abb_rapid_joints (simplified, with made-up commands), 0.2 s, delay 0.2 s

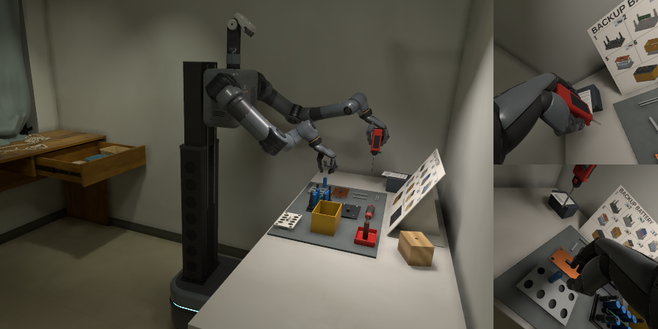R joints 50 13 -80 95 13 -85 89, 481 141 115, -1 1 -100, 100 7 -1, 21, tips 16 28 124, 25 66 124, 6 65 124, -13 40 66. L joints 36 41 -26 91 28 -77 40, 693 285 244, 2 2 -100, -99 -16 -2, 36, tips 13 -21 123, 26 -72 125, 6 -74 125, -14 -67 121. Torso joints 691. Base. Camera 654 -1564 613, -31 91 -28, 94 33 3
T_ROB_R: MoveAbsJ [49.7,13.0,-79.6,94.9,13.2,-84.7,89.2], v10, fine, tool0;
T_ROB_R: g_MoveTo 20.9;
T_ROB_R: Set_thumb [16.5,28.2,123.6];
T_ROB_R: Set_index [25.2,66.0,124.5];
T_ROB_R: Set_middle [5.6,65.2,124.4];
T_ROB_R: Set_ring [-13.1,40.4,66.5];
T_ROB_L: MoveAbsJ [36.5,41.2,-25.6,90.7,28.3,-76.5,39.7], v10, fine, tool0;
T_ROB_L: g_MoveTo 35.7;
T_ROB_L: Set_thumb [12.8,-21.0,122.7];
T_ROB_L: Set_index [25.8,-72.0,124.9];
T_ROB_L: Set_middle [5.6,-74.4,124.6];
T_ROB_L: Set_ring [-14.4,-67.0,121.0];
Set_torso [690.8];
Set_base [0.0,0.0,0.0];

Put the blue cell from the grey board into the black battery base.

T_ROB_R: MoveAbsJ [49.8,10.3,-80.9,92.3,12.4,-83.9,89.8], v60, fine, tool0;
T_ROB_R: g_MoveTo 21.1;
T_ROB_R: Set_thumb [16.6,28.7,123.6];
T_ROB_R: Set_index [25.3,65.8,124.4];
T_ROB_R: Set_ring [-13.3,40.4,66.6];
T_ROB_L: MoveAbsJ [36.5,41.3,-25.4,90.9,28.4,-76.7,39.7], v20, fine, tool0;
T_ROB_L: g_MoveTo 20.9;
T_ROB_L: Set_thumb [18.7,-53.1,112.6];
T_ROB_L: Set_index [23.9,-52.5,119.6];
T_ROB_L: Set_middle [5.6,-60.4,119.9];
T_ROB_L: Set_ring [-14.6,-66.8,121.0];
